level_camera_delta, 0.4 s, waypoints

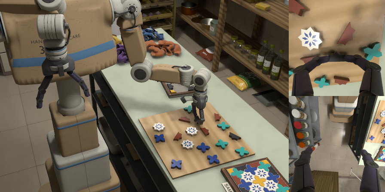R -247 604 843, 0 100 0, 91 0 41, 126, tips 0 -74 146, 0 74 147. L 249 1015 1241, 0 100 0, -20 0 98, 35, tips 0 26 130, 0 -25 130. Base. Camera 1843, 0 58 82, 100 0 0

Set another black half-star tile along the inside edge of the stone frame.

R500500500 L504472547500499500485t500493497i500510496 B500500500
